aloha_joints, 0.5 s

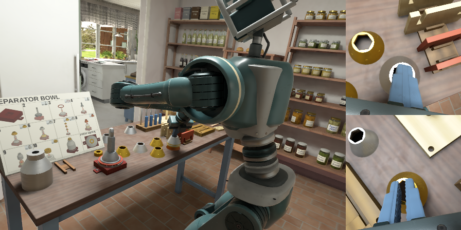R joints 71 61 -86 49 -52 67 -85, 547 -468 72, 29 50 -82, 87 -50 0, 9. L joints 77 9 -104 114 -143 75 86, 379 -84 74, 49 -28 -83, -49 -87 0, 0. Torso joints 350. Base. Camera -257 727 470, 61 -74 -28, -75 -65 10
[1.349, 0.163, -1.823, 1.990, -2.494, 1.315, 1.498, 0.00, 1.236, 1.066, -1.496, 0.861, -0.909, 1.169, -1.482, 0.08, 0.350, 0.000, 0.000, 0.000]

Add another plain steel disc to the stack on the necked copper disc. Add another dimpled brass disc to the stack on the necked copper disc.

[1.371, 0.198, -1.800, 2.036, -2.477, 1.350, 1.509, 0.03, 1.252, 1.148, -1.505, 1.062, -0.946, 1.127, -1.395, 0.10, 0.350, 0.000, 0.000, 0.000]
